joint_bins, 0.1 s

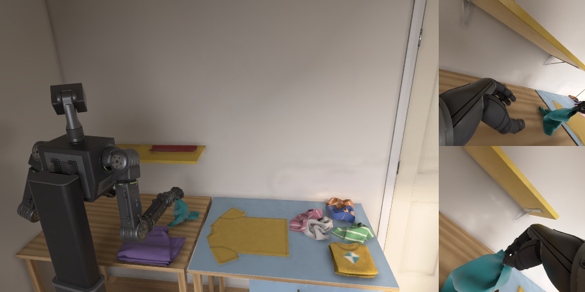R joints -17 7 -1 109 9 -20 -3, 480 -204 991, 57 5 -82, 82 6 57, 0, tips 12 30 106, 18 41 105, 2 41 107, -11 39 103, -23 40 92. L joints -21 19 6 104 87 -45 2, 399 175 1000, 12 -92 -38, -99 -16 7, 36, tips 13 -15 105, 18 -63 106, 3 -64 105, -10 -64 102, -23 -66 92. Torso joints 939. Base. Camera -928 -1002 1906, 87 33 -36, 33 -94 -5

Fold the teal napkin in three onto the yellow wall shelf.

128 136 125 137 137 127 126 1 128 128 128 128 128 128 128 128 128 128 128 128 128 128 128 128 128 128 128 128 128 128 115 128 128 128 128 128 128 128 128 128 128 128 128 128 128 128 128 128 128 128
